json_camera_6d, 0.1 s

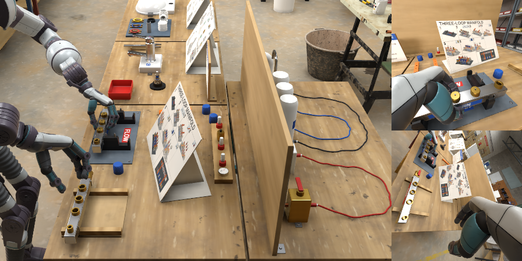R -347 136 1310, 37 90 25, 56 -43 71, 52, tips 21 22 153, 30 94 155, 6 94 155. L -404 -21 2037, 1 99 10, -100 1 -1, 34, tips 22 -32 153, 30 -86 155, 5 -86 154. Base. Camera 1185, 1 -83 -56
{"right": {"position": [-0.347, 0.136, 1.310], "rotation": [-0.738, 0.121, 0.664, 0.564, -0.429, 0.705], "gripper": 0.052, "thumb": [0.021, 0.022, 0.153], "index": [0.030, 0.094, 0.155], "middle": [0.006, 0.094, 0.155]}, "left": {"position": [-0.404, -0.021, 2.037], "rotation": [0.009, 0.101, -0.995, -1.000, 0.008, -0.008], "gripper": 0.034, "thumb": [0.022, -0.032, 0.153], "index": [0.030, -0.086, 0.155], "middle": [0.005, -0.086, 0.154]}, "base": [0.000, 0.000, 0.000]}

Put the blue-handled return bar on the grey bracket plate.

{"right": {"position": [-0.348, 0.135, 1.310], "rotation": [-0.738, 0.121, 0.664, 0.564, -0.430, 0.705], "gripper": 0.052, "thumb": [0.021, 0.022, 0.153], "index": [0.030, 0.094, 0.154], "middle": [0.006, 0.094, 0.154]}, "left": {"position": [-0.404, -0.021, 2.038], "rotation": [0.010, 0.101, -0.995, -1.000, 0.009, -0.009], "gripper": 0.035, "thumb": [0.022, -0.030, 0.152], "index": [0.030, -0.088, 0.155], "middle": [0.005, -0.088, 0.154]}, "base": [0.000, 0.000, 0.000]}
